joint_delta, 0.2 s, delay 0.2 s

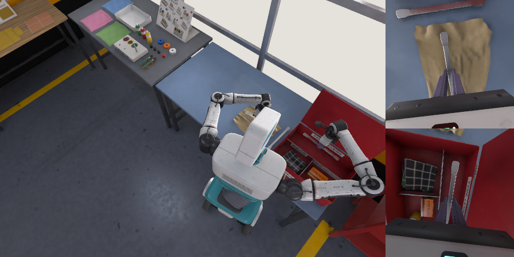R joints 124 60 -115 109 -79 87 -28, 449 -309 177, 10 -3 -99, 96 -28 11, 14. L joints 85 23 -92 82 86 -85 -44, 512 97 30, 0 0 -100, -97 23 0, 13. Torso joints 338. Base. Camera -399 -61 1489, 37 32 -87, 54 -84 -8

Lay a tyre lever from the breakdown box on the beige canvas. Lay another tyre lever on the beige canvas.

R501500500500500501500486 L484498495493487514497487 B500500500
